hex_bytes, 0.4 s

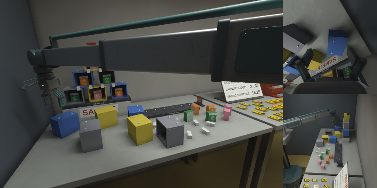R -431 215 617, 3 100 7, -91 0 41, 96. Base. Camera 400, -1 27 96, 100 4 0

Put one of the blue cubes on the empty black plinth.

671906A278058B5909000800800800
